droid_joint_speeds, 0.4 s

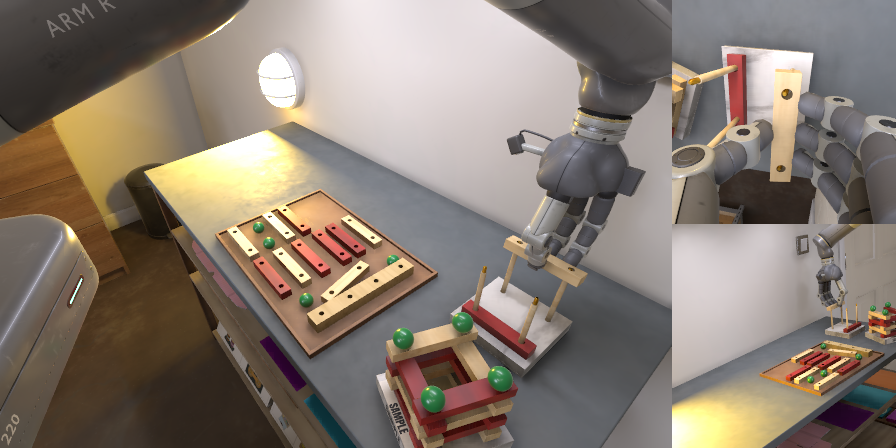R joints -18 66 -7 52 -20 85 -39, 735 171 139, -14 -7 -99, 88 44 -15, 17, tips 0 -21 176, 30 20 178, 0 19 178, -30 19 178. Torso joints 848. Base. Camera 366 -195 531, 12 79 -60, 98 -20 -6

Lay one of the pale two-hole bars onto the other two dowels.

[-0.03, -0.20, -0.03, 0.40, 0.24, -0.48, 0.11, 0.98, 0.000, 0.000, 0.000, 0.000, 0.000, 0.000, 0.000, 0.000, 0.000, 0.000, 0.000, 0.000, -0.001, 0.000, 0.000, 0.000]
